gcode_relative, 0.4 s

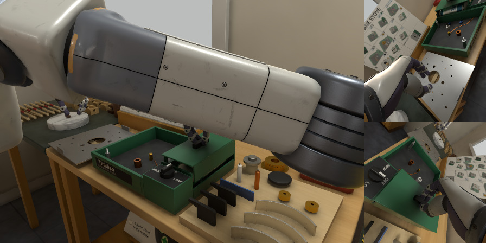R 477 -282 901, 19 -7 -98, 28 96 -2, 9, tips 15 34 124, 24 58 125, 6 58 126, -10 42 56, -22 42 51. L 485 185 932, 0 0 -100, -63 78 0, 24, tips 15 -27 124, 24 -66 125, 7 -67 125, -10 -40 66, -21 -39 59. Base. Camera -119 -509 1186, 85 40 -34, 41 -91 -3

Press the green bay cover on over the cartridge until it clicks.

T1 G91 G1 X1.0 Y0.8 Z-8.8 A0.0 B0.0 C0.0 S0.0
T2 G91 G1 X0.0 Y0.0 Z0.0 A0.0 B0.0 C0.0 S24.2
